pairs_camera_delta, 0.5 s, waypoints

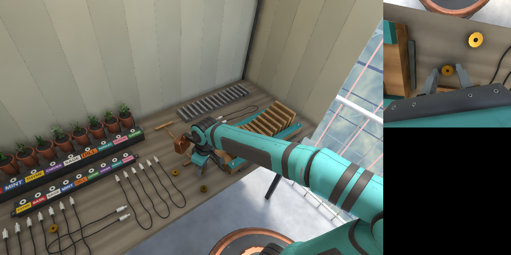R 43 171 935, -2 71 70, -54 58 -61, 42. Base. Camera 805, 3 -71 -70

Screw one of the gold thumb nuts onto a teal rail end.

position x=-3 y=+6 z=+9 rotation rx=+0.0 ry=-1.3 rz=-1.0 | base forward=+0 left=+0 turn_left=+0.0
